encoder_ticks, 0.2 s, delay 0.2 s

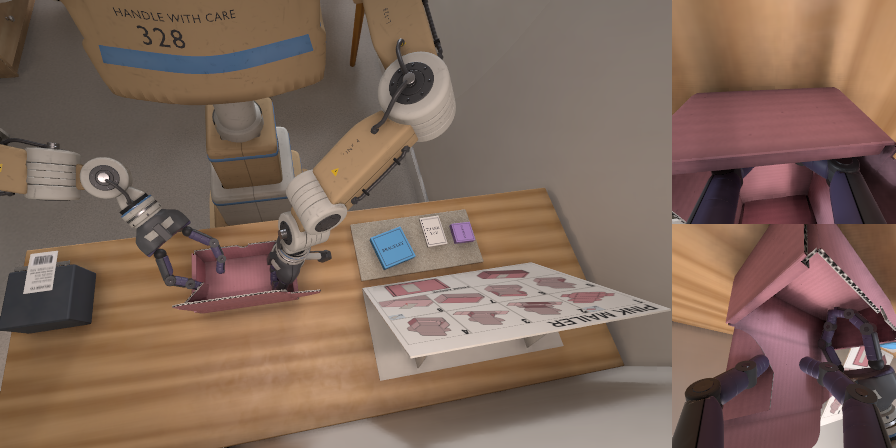R joints 73 36 -112 118 -1 -47 -3, 435 -65 112, 64 51 -57, -63 78 0, 29, tips 0 -23 146, 0 23 146. L joints 88 7 -121 77 -40 3 -16, 438 50 17, 11 -31 -95, 99 4 10, 0, tips 0 4 145, 0 -5 145. Torso joints 564. Base. Camera 618 104 754, -37 13 -92, 16 98 7
2883,2461,776,3392,2040,1513,2009,29,0,-23,146,0,23,146,3044,2132,671,2926,1598,2083,1868,0,0,4,145,0,-5,145,564,0,0,2048

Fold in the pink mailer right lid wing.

2880,2368,831,3282,1950,1499,2107,27,0,-21,145,0,23,146,3025,2123,663,2906,1602,2089,1861,0,0,-25,125,0,35,114,564,0,0,2048
